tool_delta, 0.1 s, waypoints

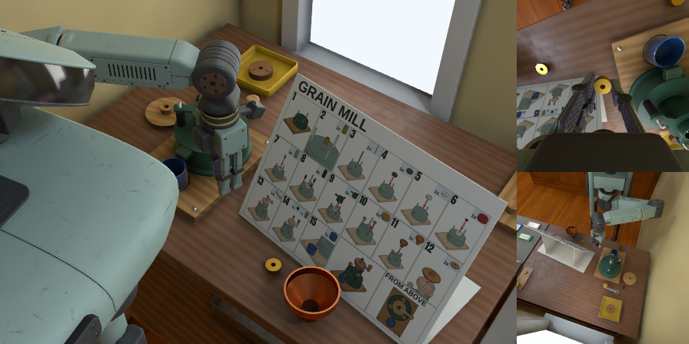R -67 891 826, 0 100 0, -57 0 82, 26. Base. Camera 1004, 0 73 68, 100 1 0

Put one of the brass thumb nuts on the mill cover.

R488521481500500442491 B500500500
